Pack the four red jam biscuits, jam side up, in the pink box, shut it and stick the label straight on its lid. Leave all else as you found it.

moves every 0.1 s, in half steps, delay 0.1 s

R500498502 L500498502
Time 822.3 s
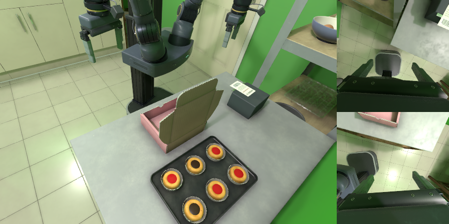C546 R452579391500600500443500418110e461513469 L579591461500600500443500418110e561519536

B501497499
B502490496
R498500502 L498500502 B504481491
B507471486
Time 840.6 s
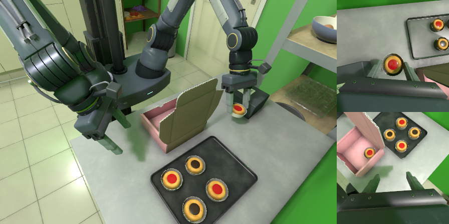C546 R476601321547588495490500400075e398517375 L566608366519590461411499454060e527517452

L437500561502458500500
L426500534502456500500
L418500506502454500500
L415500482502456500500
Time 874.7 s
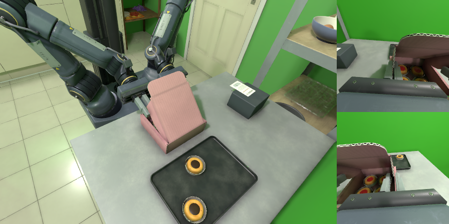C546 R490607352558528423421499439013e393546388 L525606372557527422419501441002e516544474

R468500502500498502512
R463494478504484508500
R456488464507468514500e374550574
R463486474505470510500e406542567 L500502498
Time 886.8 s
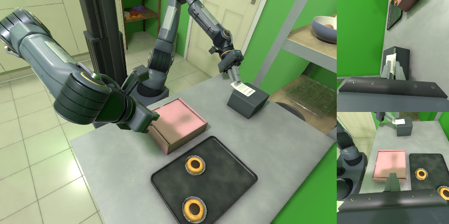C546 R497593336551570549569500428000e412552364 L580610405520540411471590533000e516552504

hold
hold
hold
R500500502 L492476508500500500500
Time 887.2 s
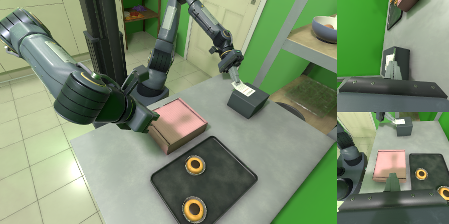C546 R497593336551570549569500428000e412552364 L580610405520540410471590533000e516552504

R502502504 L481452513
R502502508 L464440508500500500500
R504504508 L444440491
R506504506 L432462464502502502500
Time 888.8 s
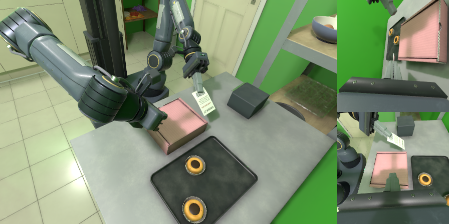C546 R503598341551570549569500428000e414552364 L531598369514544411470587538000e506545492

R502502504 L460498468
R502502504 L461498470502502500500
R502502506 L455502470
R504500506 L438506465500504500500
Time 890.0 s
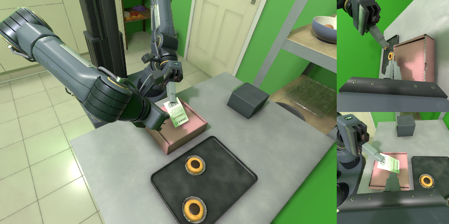C546 R504600343551570549569500428000e414552364 L509602360512545411470587540000e493542482

R517518521500498500500 L498526506502498500500
R527530529 L498532508508498504500
R532536534 L493530510513500511500
R534538536e522498503 L493526510519500515500e487498485
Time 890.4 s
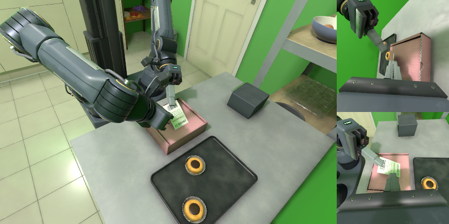C546 R509605347551570550570500428000e417552364 L509608361511549413467584543000e493542480

R532536536e524498505 L496526508521500517500e475498481
R523528527 L496522506517500513500e479500479
R515520517 L496514504514502509500e487500483
R507520510 L498506502
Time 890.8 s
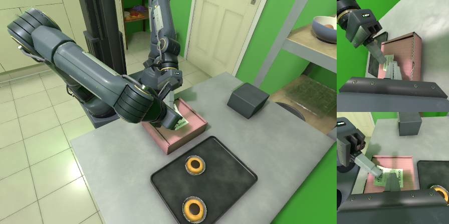C546 R515612354551570550570500428000e420552364 L508613362505561421459573554000e489541476

R502520504
R500516500e510498505
R500514500e512498507 L500498502500500500512
hold
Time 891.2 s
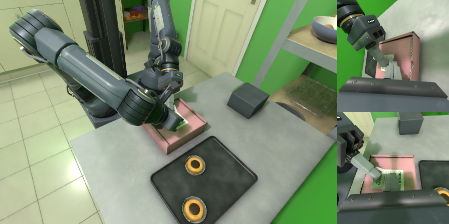C546 R516615354552570550570500428000e422552365 L508614362504563422458572556000e489541475

L500496502
hold
hold
hold
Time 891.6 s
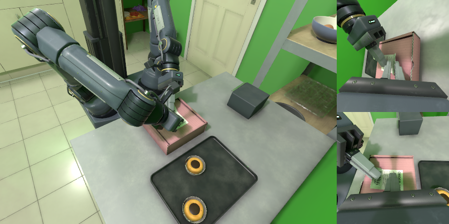C546 R516615354552569550570500428000e422552365 L508613361504563422458572556012e489541475

hold
hold
hold
L499486518e477504519
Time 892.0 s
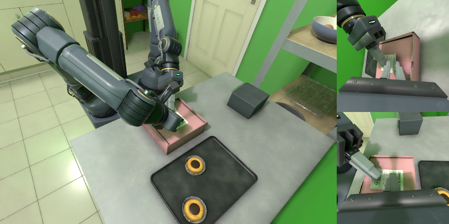C546 R516615354552569550570499428000e422552365 L508613362504563422458572556012e489542475

R498512502 L498472536e456510542
R496500504 L491462550
R496486506 L493460556500500500538
R487480517 L509452563
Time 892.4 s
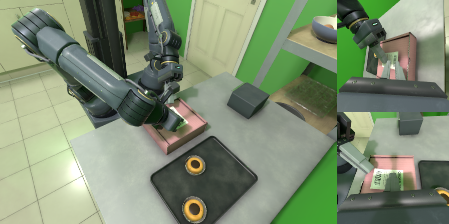C546 R515615354551570550570500428000e422552365 L507607370504563422458572556012e479545487

R474482533 L531448566
R470496543 L557452559
R470506541 L575456552
R481516525 L570468540
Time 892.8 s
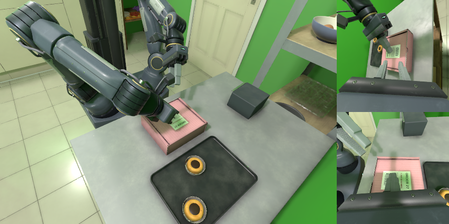C546 R510613361551570549570500428000e415549371 L516597383504562422458572555045e475549496

R493522510 L551478527
R498520502 L529488514
R500512500 L510496507
hold
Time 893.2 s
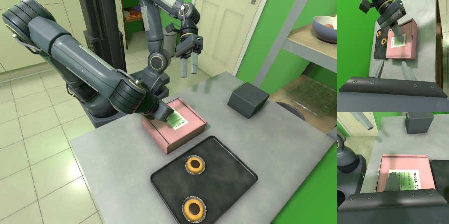C546 R509616363551570550570500428000e415548371 L525593388504563422458572556050e476548496

hold
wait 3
L500500498
hold
hold
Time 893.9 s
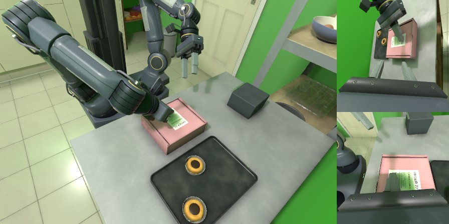C546 R509616363552570550570500428000e415549371 L525593388504563422458572556050e476548496

hold
R496490500
R492466496498500504540
R477444483498500502540
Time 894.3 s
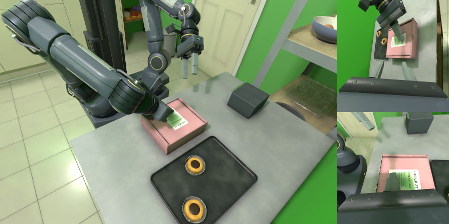C546 R508613363551570550570500428000e414548372 L525593387504563422458572556050e476548496

R458438468500500500540 L500498502
R448440459500500500540
R446440457500500500540
R446444459500500500535
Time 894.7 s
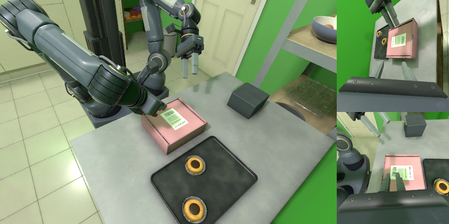C546 R498599354551571549569500428030e408547375 L525593387504563422458572556050e476548496

R448448461
R459458470
R473472481
R485484489
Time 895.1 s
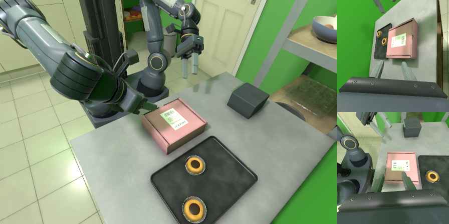C546 R489590347551571549569500428050e406547376 L525593387504563422458572556050e477548496

hold
hold
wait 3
R502500502
hold
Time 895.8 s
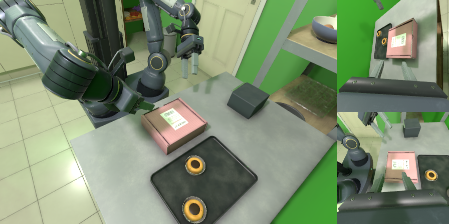C546 R488590347551571549570500428050e406547376 L525593387504563422458572556050e476548496

hold
hold
hold
hold
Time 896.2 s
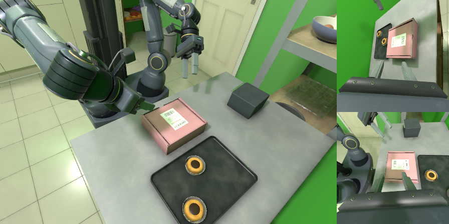C546 R488590347551571549570500428050e406547375 L525593387504563422458572556050e476548496

hold
hold
hold
hold
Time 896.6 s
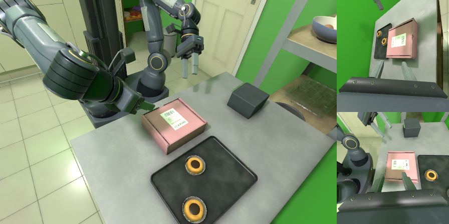C546 R488590347551571549570500428050e406547375 L525593387504563422458572556050e476548496

done
